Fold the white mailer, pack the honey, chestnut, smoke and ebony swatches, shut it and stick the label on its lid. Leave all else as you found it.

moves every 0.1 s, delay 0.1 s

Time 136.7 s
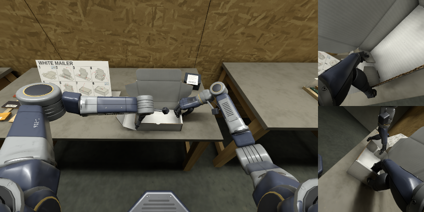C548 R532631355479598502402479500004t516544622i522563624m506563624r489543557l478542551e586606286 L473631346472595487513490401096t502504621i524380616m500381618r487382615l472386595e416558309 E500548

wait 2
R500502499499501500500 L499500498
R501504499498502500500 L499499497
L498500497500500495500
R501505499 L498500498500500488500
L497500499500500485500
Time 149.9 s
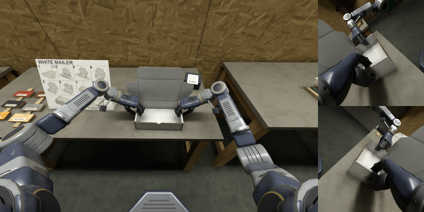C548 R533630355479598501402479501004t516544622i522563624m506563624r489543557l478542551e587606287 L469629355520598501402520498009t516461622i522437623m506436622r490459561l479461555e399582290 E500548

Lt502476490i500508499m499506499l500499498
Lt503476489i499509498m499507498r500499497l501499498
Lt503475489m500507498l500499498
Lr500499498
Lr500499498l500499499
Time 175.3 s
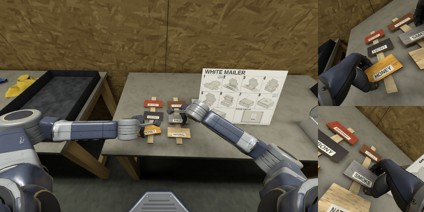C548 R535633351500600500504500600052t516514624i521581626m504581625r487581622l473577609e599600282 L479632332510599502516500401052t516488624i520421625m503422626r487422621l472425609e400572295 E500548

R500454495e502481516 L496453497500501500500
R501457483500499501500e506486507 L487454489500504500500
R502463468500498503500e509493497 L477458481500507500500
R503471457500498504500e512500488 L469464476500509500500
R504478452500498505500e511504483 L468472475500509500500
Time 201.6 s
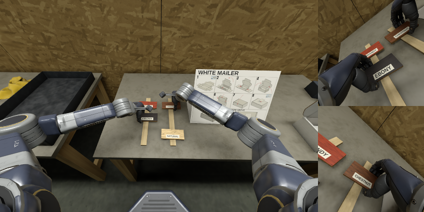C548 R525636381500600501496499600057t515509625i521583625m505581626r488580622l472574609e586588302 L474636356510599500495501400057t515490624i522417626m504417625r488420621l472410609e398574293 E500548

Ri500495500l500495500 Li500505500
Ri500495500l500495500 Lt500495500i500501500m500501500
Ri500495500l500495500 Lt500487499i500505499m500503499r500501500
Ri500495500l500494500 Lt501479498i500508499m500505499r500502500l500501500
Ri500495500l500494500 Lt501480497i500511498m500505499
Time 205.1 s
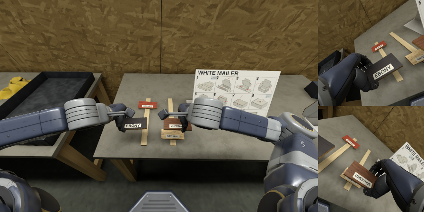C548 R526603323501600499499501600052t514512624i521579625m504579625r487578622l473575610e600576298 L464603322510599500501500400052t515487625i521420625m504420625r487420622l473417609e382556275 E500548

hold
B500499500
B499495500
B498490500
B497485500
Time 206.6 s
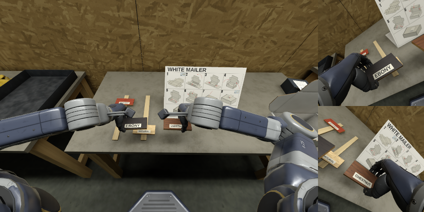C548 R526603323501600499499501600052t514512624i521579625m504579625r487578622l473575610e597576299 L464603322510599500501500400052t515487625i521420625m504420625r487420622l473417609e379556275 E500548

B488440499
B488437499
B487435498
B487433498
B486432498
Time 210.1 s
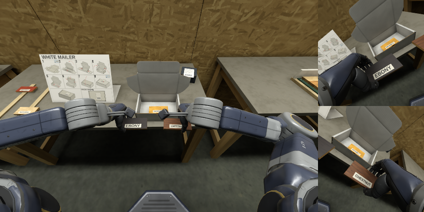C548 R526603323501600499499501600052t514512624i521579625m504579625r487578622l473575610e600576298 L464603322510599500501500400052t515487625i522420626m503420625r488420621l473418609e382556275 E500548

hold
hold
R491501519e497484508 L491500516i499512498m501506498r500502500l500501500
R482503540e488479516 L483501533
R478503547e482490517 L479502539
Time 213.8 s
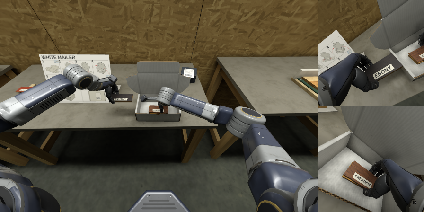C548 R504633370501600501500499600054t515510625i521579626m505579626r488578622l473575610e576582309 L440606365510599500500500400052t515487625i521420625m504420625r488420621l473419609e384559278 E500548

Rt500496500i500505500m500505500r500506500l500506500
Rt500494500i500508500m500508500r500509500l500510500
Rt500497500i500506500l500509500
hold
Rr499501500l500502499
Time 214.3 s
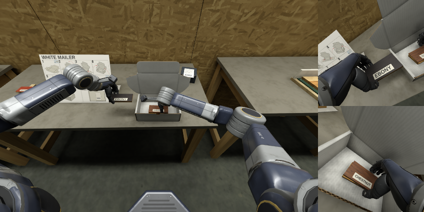C548 R504633370501600501500499600068t515504625i521588626m505588626r488588622l472587610e576582309 L440606365510599500500500400052t515487625i521420625m504420625r488420621l473419609e384559278 E500548

R501496499l500502499
R500483499
R500468499499500501500
R501458499t501501500e502481506
R504455499501501502500e505479505 L506499499
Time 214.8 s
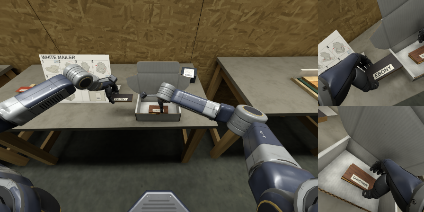C548 R504626370500600500500500600069t514505625i521588626m505589626r487589622l473587610e576579310 L440606365510599500500500400052t515487625i521420625m504420625r488420621l473419609e384559278 E500548

R510461499504503507500 L525500500
R517472500505506512500 L543500501
R521483501506507515500 L551500502e522497531
R521490501506507515500 L552500502e527495533
R519493500506506515500 L550500502m501505500r499502500l500501500e530497532
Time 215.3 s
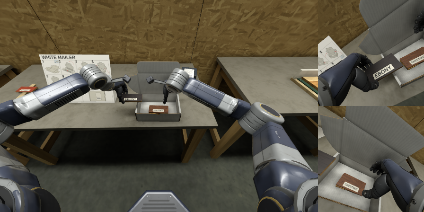C548 R510608371484598508508494599068t515505624i521588626m505589626r487589622l473587610e586577307 L456606366510599500500500400052t515487625i521420625m504420625r488420621l473419609e390558287 E500548

R518494499506506515500 L549500502e532500530
R518494500507507515500 L549501501e534500528
R519495500507507515500 L547504501e536501526
R519496500506507515500 L538515502e530507519
R518495500506507515500 L526527503i499512499r501503500l500501500e524514513
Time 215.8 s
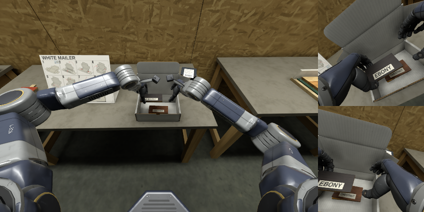C548 R519605372458588523523486596068t515505624i521588626m505589626r487589622l473587610e597589294 L483608368510599500500500400052t515487625i521420625m505420625r487420621l472420609e408558304 E500548

R517495500506507515500 L512534503e514518506
R517496500506507514500 L503534502e506519501
R517495500507507514500 L499529501e503517499
R517495499507506515500 L499524500m500506499l500501500e503514499
R518495499507506515500 L499519500e502510499
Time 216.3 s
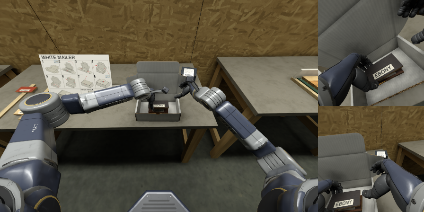C548 R528601374440570539541485590068t515505624i521588626m505589626r487589622l473587610e600602278 L490624370510599500500500400052t515487625i521420626m505420625r488420621l472421609e414566307 E500548

R517495500506507515500 L500515499
R517496501506507515500 L500508499
R517496500506507515500e488518478 Ll500502500
R517496500506507515500e486516479
R516496500507507515500e483516481 L499499499
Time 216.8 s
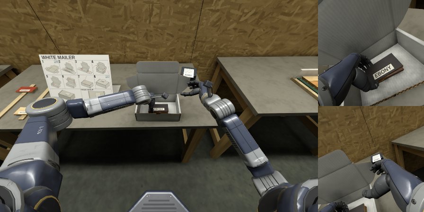C548 R538598375429544554556489582068t515505624i521588626m505589626r487589622l473587610e595614264 L490631370510599500500500400052t515487625i521420626m504420625r488420621l472422609e415569306 E500548

R516497500507507514500e481516483
R515497500506507514500
R515496501506507515500
R514496501506506514500
R508497500504503508500
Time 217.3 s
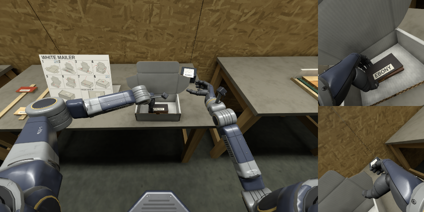C548 R547595376428516568568497573068t515505624i521588626m505589626r487589622l473587610e584622254 L490631370510599500500500400052t515487625i521420626m504420625r488420621l472423609e415570306 E500548

R502499499501501502500
hold
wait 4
R499499498
hold
hold
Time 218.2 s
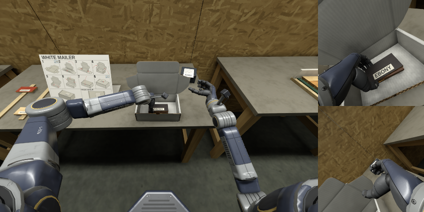C548 R549594377429509570571500571068t515505624i521588626m505589626r487589622l473587610e581624253 L490631370510599500500500400052t515487625i521420626m504420625r488420621l472423609e415569306 E500548

Lm499505499
Lt500490499i500506500m500503500r500501500
Lt500501500i500499500m501500500r500499500
Lt500502500i500498500m501498500r500498500l500498500
Lt500503500i500497500m500497500r500497500l500496500
Lt500503500i500496500m500496500r500496500l500495500
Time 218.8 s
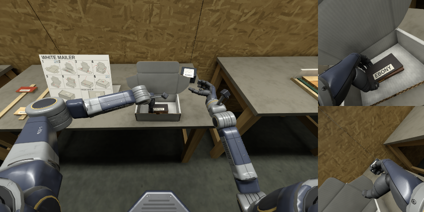C548 R549594377429509570571500571068t515505624i521588626m505589626r487589622l473587610e581624253 L490631370510599500500500400056t515489625i521418626m505418626r487419621l472422609e415569306 E500548

Lt500506500i500494500m500494500r500493500l500489500
Ll500489500
hold
hold
hold
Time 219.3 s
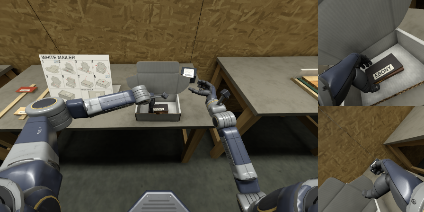C548 R549594377429509570571500571068t515505624i521588626m505589626r487589622l473587610e581624253 L490631370510599500500500400068t515495625i521411626m505412626r487412621l472410609e415569306 E500548

L500493499
L500484499
L500484499
hold
hold
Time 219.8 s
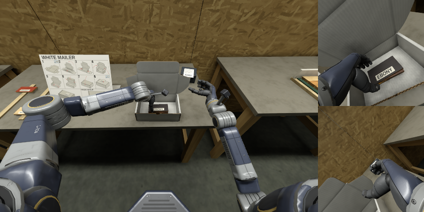C548 R549594377429509570571500571068t515505624i521588626m505589626r487589622l473587610e581624253 L490626370510599500500500400068t515495625i521411626m505412626r487412621l473411609e414567307 E500548

R499500501m499499500l499503499 L500499499500501500500i500499500m499501500r500501500l500499500
R493500511t500503500r500499500 L501497499500507501500t500491500i500507500m499509500r500509500l500508500
R487501522t500508500i500497500m500498499 L502494498501513501500t500488500i500510500m500512500r500512500l500510500e494494498
R484502526t500502500i500500499m500499500 L502494498501516501500t500489500i500510500m500512500r500512500l500510500e494493498
R485501524t500498500i500499500 L503494498501517502500t500490500i500511500m500511500r500511500l500510500e495495498
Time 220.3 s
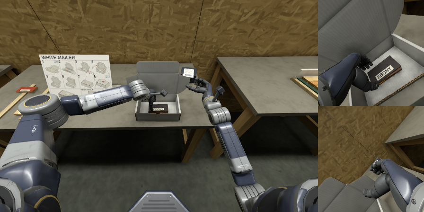C548 R545595383429509570570500571062t515510625i521587626m504587625r487588622l473587610e581623258 L491625370509600500486501401051t515486625i521419626m504421626r487421622l473420609e413566306 E500548

R491500514 L503494498501517502500t500491500m500506500r500505500l500504500e497496499
L503493497501517501500t499497500i500507500m500505500r500504500l500503500e495495498
L503493497501517501500t499496500i500504500l500502500
L503493497501517502500t500497499i500504499m500502499
L503494498501517502500t500498500i500501500m500500499
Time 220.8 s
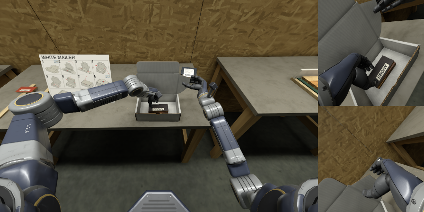C548 R542595389429509570570500571066t515507625i521587626m504587626r487588622l473587610e579622265 L493622369505600499455501411032t515477625i521430626m504431626r487430622l472427610e411563305 E500548

L503495498501517501500
L503495497501517501500m500499500
L503495497501517502500
L503497497501517502500e504502502
L503501497501516501500
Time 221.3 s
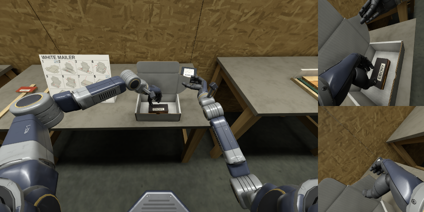C548 R542595389429509570571500571066t515507625i521587626m504587626r487588622l473587610e579622265 L495619368501600499428500430030t515476625i521430626m504431625r487430622l472428610e411564305 E500548

L502511498501512501500
L501522498501507501500
L500524499
L499520499e504510500
L500511499500500500500e503503501
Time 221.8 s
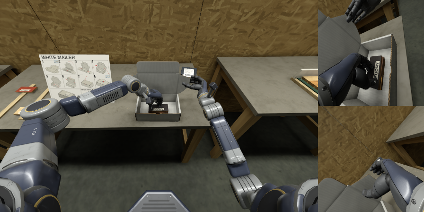C548 R542595389429509570571500571066t515507625i521587626m504587626r487588622l473587610e579622265 L495628368500600500418500442030t515476625i521430626m504430625r487430622l472428610e413570305 E500548

hold
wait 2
Li500500499
Lt500499499
hold
R501500500
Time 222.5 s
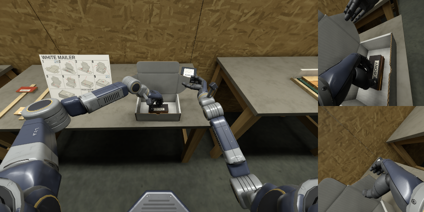C548 R542595389429509570571500571066t515507625i521587626m504587626r487588622l473587610e579622265 L495629368500600500418500443030t515476624i521431625m504430625r487430622l473428610e413570306 E500548

Li500499500
Lt501495500i500501500
Lt501491499i500503500m500502500
Lt501489498i500505500
L499505498m500503499
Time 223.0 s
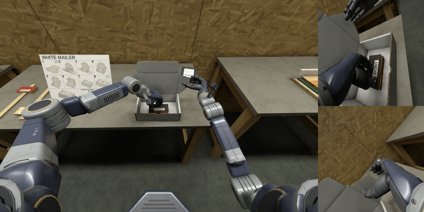C548 R542595389429509570571500571066t515507625i521587626m504587626r487588622l473587610e579622265 L495629368500600500418500443024t515471623i521432625m504431625r487430622l472428610e413570306 E500548

L498507498t500498500m500501500
L498510498t499510502i500496501m500498501
L500500499500500500500i500495501
L499499499t499511502i500494501m500497501
Lt499509502i500496501
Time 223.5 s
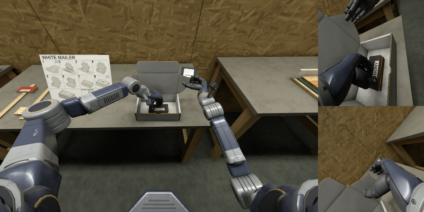C548 R542595389429509570571500571066t515507625i521587626m504587626r487588622l473587610e579622265 L496629368501600501418502443026t515472624i521431625m504431625r487430622l473428610e413571305 E500548

Li500499500
Lt499506501i500501500
Lt499505501
L499503499
L499506499
L499509499t500502500
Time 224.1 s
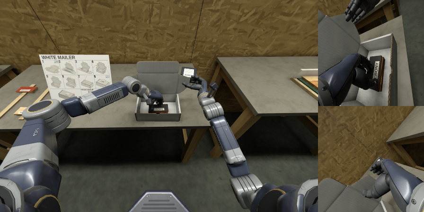C548 R542595389429509570571500571066t515507625i521587626m504587626r487588622l473587610e579622265 L496629369501600501418501443032t515478625i521430625m504430625r487430622l472428610e413571305 E500548

L498512499
L498514498t500501500
L498514498
Lt500501501
L499514498t500500501
hold
L498515498i500501500
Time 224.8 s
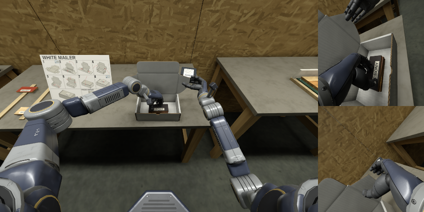C547 R542595390429509570571500571066t515507625i521587626m504587626r487588622l473587610e579622266 L496629370501600501418501442032t515477624i521430625m504430625r487430622l472428610e414571306 E500548

Lt500500501
R491500499
R478500497 L498516498t499500501
R474500490 Lt499500501
R480500480 Lt499499501
R483500475
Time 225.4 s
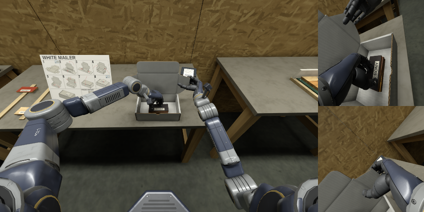C547 R535595387430509570571500571066t515507625i521587626m504587626r487588622l473588610e574624265 L496629370501600500418501442030t515476624i521431625m504430625r487430622l472428610e414571307 E500548

R480500474l499502499
R473499478
R469500485
R467500494l499500500 Li500499500
R466500503l500501500e498498514 Lt500502501
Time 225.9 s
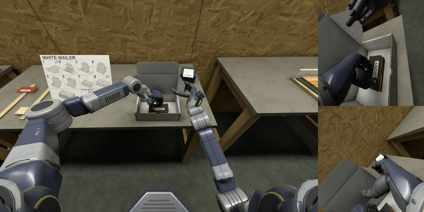C547 R525595375430509571571500570068t515506625i521589626m504589626r487588622l473589609e565628256 L496629370501600500418501442028t514474625i521431625m504430625r487430622l472428610e414571307 E500548

R474500506m500497499e501497516
R486501504i501497500e501498508 Lt501503501
R506501500e502500496
R526501496i500497499e504502485 Lt500504500
R539500497m500501501e507502484
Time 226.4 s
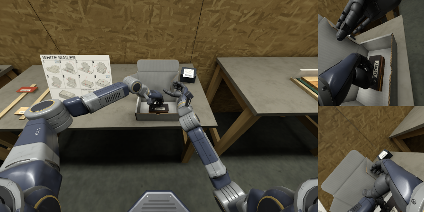C547 R517595375430509571571500571066t515506625i522587625m504587625r487588622l473590609e565627259 L496629370501600500418501442028t515474624i521430625m504430625r487430622l472428610e414571307 E500548

R542500501 Lt500505501
R531499503i500501501
R514499502
L498517497t500505501
hold
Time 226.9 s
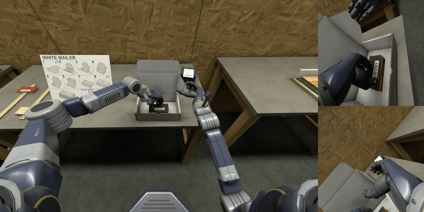C547 R533595375429509570570500571066t515506625i521587625m504588626r487588622l473590609e568628254 L496629370501600501418501442028t515474624i521431625m504431625r487430622l472428610e414572306 E500548

Lt500506502
R500501501
hold
R500502502 Lt500507502
Li501500500
R500501502
Lt500508502
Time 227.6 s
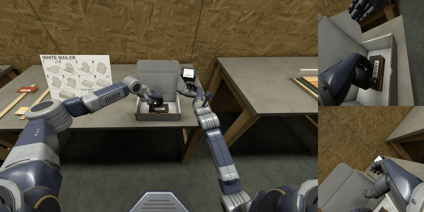C547 R533595376429509570571500571066t515506625i521587626m504588626r487588622l473590609e568628254 L496629370501600501418501442029t515474624i521431625m504431625r487430622l472428610e414572307 E500548

hold
R500500499t500503500i500498500m500497500r500497500l500497500 L498514498t500513502i500496500m500496500r500496500l500496500
R503500490497495496500t500511500i500489500m500488500r500489500l500489500 L497496498t500523501i499487500m500488500r500488500l500490500
R507499480493490492500t500511500m500488500r500488500l500488500 L497474497t500532499i499483500m500485500r500487501l500484500e492485499
R508496474492487490500t500511500i500489500m500487500r500488500l500489500 L497452497501498497500t500521498m500487500r500487500
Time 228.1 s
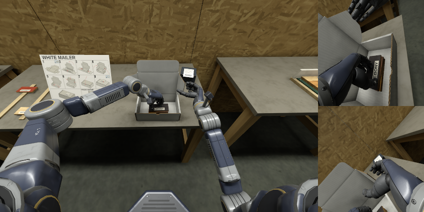C548 R534596374428512568568500573059t515510625i521583626m504583626r487584622l473585609e570627253 L496628369500600499418499443042t515483625i522426625m504426625r487425622l472423610e414571306 E500548

R506495471493486489500t500510500m500494500r500494500l500495500 L493447494499496497500t500502499
R503498477494486488500t500502500i500494500m500494500r500494500l500495500e532488501 L485462490497492494500t500492500l500498499
R499500485495487488500t500503500e537484507 L477479488495488491500
R496501491497487487500t500502499i500497499m500498499e536482512 L473489488493486490500
R494501494498486487500t500508499i500496499m500498499e532481515 L473492487493486490500t500498500e473504477
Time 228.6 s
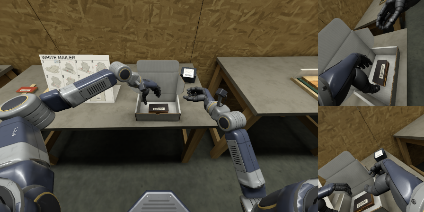C548 R536595361419536546548497588034t515521625i521570626m504570626r487570622l473573609e585622251 L489608365510599497426505433067t515496624i521413625m504413625r487412622l473413610e404563301 E500548

R493501496498487487500t500502500i500499500m500500499e529479517 L473493486493486490500e474504476
R493500497499487487500i500501500m500501500 L473494486493486490500e476506474
R492500497499487487500 L474494486493486490500
R491501498499487487500i500501500 L474494486493486490500
R490501499499487487500 L473493486493486491500
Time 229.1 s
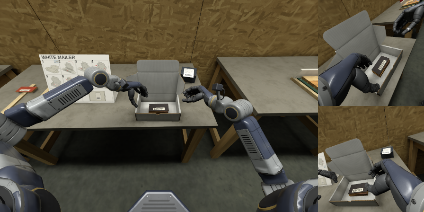C548 R532597358422558524523491597029t515525624i521569625m504569625r487569622l473572609e600611261 L476603357531594489449507414066t515494624i521413625m504413625r487412622l473414610e390566286 E500548

R490501500499487487500 L473493486493486491500
R490501499500487488500 L474494487493486490500e485505470
R490502498500488488500 L476495488494486489500
R490502498499488487500 L479496492496486489500
R489501499499487487500 L483496498498486489500
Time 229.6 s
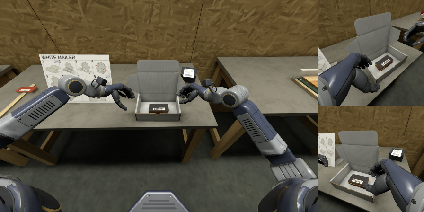C548 R527599357435576505495490599030t515525624i521569625m504570625r487569622l473572609e607598273 L462600350552585490475503403066t515494624i521413625m504413625r487412622l473414610e381570268 E500548

R489501500500487487500 L487497504500487488500
R489503500500487487500 L490499508502487487500
R489503500500487488500e496478523 L492500510503487487500
R488503500501487488500e494479522 L493499511504487488500
R487504502502486488500e490481523 L494499511504487488500
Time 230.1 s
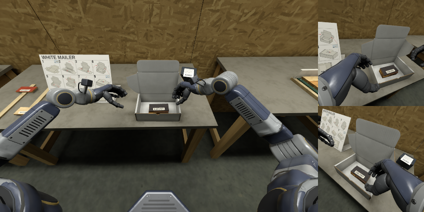C548 R522601356456589490468495595030t515525624i521569625m504570625r487569622l473572609e606586287 L455598354572569507503507400066t515494624i521413625m504413625r487412622l473414610e380580257 E500548

R485506504503486489500 L495500511504487488500
R484508506504486490500 L495500512504487487500e507518493
R483509509505486491500 L494499512504486487500
R482509511506485492500 L494500512504486488500
R482510511507485492500 L496500511504487488500
